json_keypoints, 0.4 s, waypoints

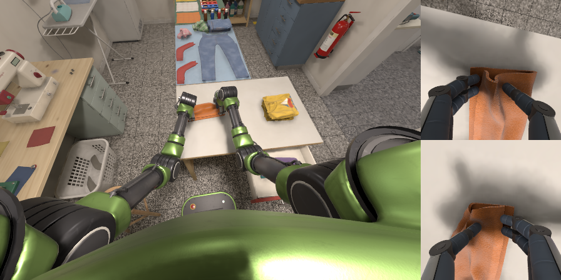R 692 -160 845, 5 2 -100, -97 -25 -6, 33, tips 0 -25 146, 12 24 146, -12 25 146. L 680 31 841, 4 0 -100, 100 7 4, 39, tips 0 28 145, 12 -28 147, -12 -28 147. Base. Head -9 63. Camera 96 -10 1599, 45 -7 -89, -15 -99 0
{"right": {"points": [685.7, -162.3, 965.2, 717.4, -153.8, 846.8, 666.6, -167.2, 843.9], "thumb": [0.0, -25.1, 145.6], "index": [11.5, 24.4, 146.3], "middle": [-11.5, 24.8, 146.3]}, "left": {"points": [674.4, 30.7, 960.6, 709.0, 33.0, 842.1, 650.3, 29.0, 839.4], "thumb": [0.0, 28.4, 145.4], "index": [11.5, -27.5, 146.7], "middle": [-11.5, -27.6, 146.8]}, "base": [0.0, 0.0, 0.000], "head": [-0.152, 1.100]}

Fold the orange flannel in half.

{"right": {"points": [671.5, -166.2, 959.1, 715.3, -154.5, 844.8, 664.3, -168.0, 836.4], "thumb": [0.0, -25.9, 145.2], "index": [11.5, 23.8, 146.4], "middle": [-11.5, 24.9, 146.3]}, "left": {"points": [673.8, 30.7, 958.4, 708.5, 33.0, 839.9, 650.5, 28.8, 837.1], "thumb": [0.0, 27.9, 145.4], "index": [11.5, -26.9, 146.8], "middle": [-11.5, -27.9, 146.5]}, "base": [-0.3, -0.5, 0.000]}
